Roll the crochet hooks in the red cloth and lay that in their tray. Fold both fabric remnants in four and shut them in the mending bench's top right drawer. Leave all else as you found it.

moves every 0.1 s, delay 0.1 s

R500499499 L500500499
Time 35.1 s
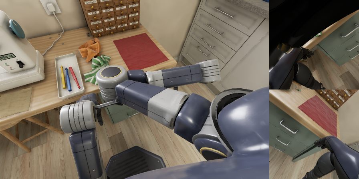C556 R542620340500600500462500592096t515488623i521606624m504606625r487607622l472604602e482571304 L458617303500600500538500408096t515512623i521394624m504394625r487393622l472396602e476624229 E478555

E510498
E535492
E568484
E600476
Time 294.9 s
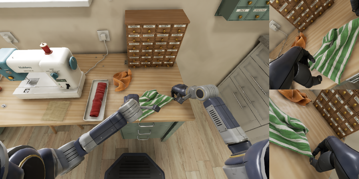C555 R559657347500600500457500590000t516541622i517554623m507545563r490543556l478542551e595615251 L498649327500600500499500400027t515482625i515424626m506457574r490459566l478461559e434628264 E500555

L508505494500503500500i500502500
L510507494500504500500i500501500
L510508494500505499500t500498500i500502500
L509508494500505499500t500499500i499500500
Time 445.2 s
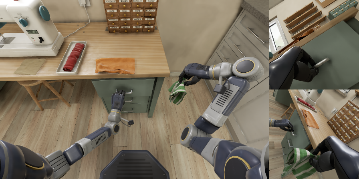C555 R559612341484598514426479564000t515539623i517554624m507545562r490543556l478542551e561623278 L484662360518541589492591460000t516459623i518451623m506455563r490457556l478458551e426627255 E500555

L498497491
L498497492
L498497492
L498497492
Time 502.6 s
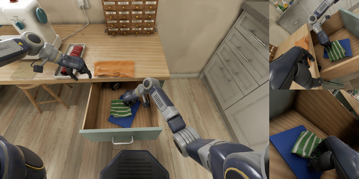C556 R494676337498600500400498501000t516539623i518554624m506545563r490543556l478542551e555629272 L435622348505600501401505484036t515488624i515418625m507456574r490460566l479461559e386546278 E500555

R501483500
R501482499
R502481499
R502480499500500499500
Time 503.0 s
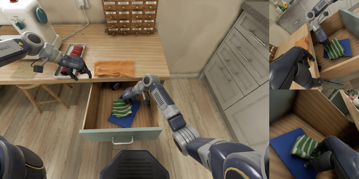C556 R494669337499600500400499501000t516539623i518554624m506545563r490543556l478542551e555629273 L435622348505600501401505484036t515488624i515418625m507456574r490460566l479461559e386546278 E500555

R501480499
R501481499
R502482499
R502482499500500499500
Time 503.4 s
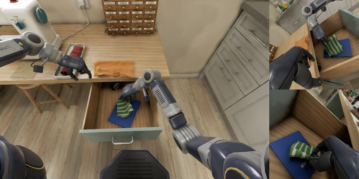C556 R494661337500600500400500501000t516539623i518554624m506545563r490543556l478542551e555628275 L435622348505600501401505484036t515488624i515418625m507456574r490460566l479461559e386546278 E500555

R503483499500500498500
R505484499499500497500
R507484499500500497500
R508484499500500497500
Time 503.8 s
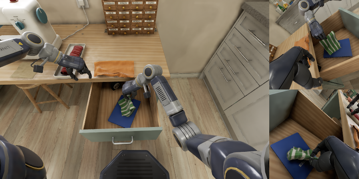C556 R496653337502600500400502501000t516539623i518554624m506545563r490543556l478542551e555626277 L435622348505600501401505484036t515488624i515418625m507456574r490460566l479461559e386546278 E500555

R509484498500500497500
R511485499500500497500
R512486499500500497500
R512487499
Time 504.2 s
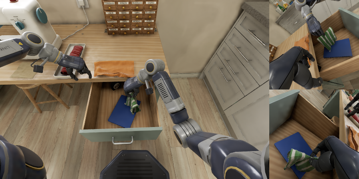C556 R500647337507600500400507501000t516539623i518554624m506545563r490543556l478542551e556625279 L435622348505600501401505484036t515488624i515418625m507456574r490460566l479461559e386546278 E500555

R510488499500500498500
R508491499
R506494499
R503497499500500499500
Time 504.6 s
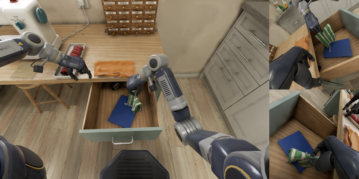C556 R504642337510600500400510501000t516539623i518554624m506545563r490543556l478542551e557624281 L435622348505600501401505484036t515488624i515418625m507456574r490460566l479461559e386546278 E500555

hold
hold
hold
R501499499
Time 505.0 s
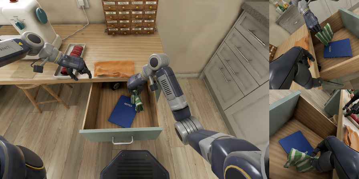C556 R504641337511599500401511501000t516539623i518554624m506545563r490543556l478542551e557624281 L435622348505600501401505484036t515488624i515418625m507456574r490460566l479461559e386546278 E500555

hold
hold
hold
hold
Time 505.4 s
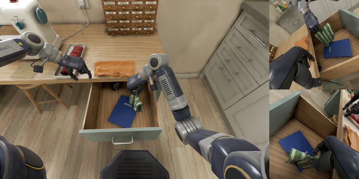C556 R504641336511599500401511501000t516539623i518554624m506545563r490543556l478542551e557624281 L435622348505600501401505484036t515488624i515418625m507456574r490460566l479461559e386546278 E500555

hold
hold
hold
hold
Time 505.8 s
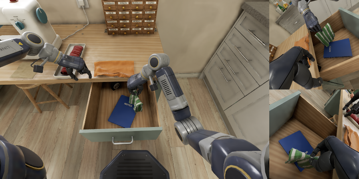C556 R504641336511599500401511501000t516539623i518554624m506545563r490543556l478542551e557624281 L435622348505600501401505484036t515488624i515418625m507456574r490460566l479461559e386546278 E500555

hold
hold
hold
hold
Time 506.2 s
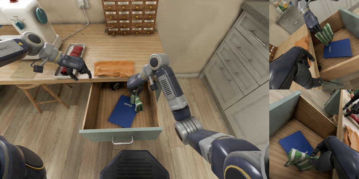C556 R504641336511599500401511501000t516539623i518554624m506545563r490543556l478542551e557624281 L435622348505600501401505484036t515488624i515418625m507456574r490460566l479461559e386546278 E500555

hold
hold
hold
hold
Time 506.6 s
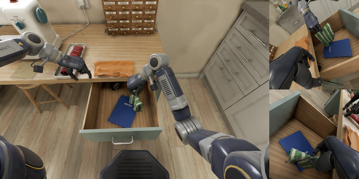C556 R504641336511599500401511501000t516539623i518554624m506545563r490543556l478542551e557624281 L435622348505600501401505484036t515488624i515418625m507456574r490460566l479461559e386546278 E500555

hold
hold
hold
hold
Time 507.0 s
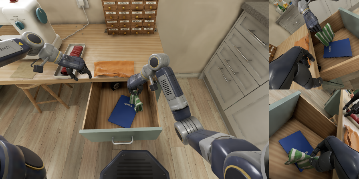C556 R504641336511599500401511501000t516539623i518554624m506545563r490543556l478542551e557624281 L435622348505600501401505484036t515488624i515418625m507456574r490460566l479461559e386546278 E500555

hold
hold
hold
hold
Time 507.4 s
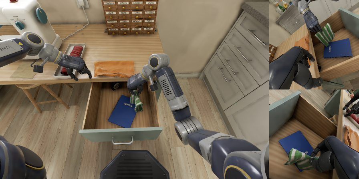C556 R504641336511599500401511501000t516539623i518554624m506545563r490543556l478542551e557624281 L435622348505600501401505484036t515488624i515418625m507456574r490460566l479461559e386546278 E500555

hold
hold
hold
R501500499
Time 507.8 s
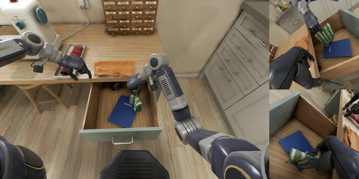C556 R504641336511599500401511501000t516539623i518554624m506545563r490543556l478542551e557624281 L435622348505600501401505484036t515488624i515418625m507456574r490460566l479461559e386546278 E500555

R503500499
R506501499
R507501500
R506501500
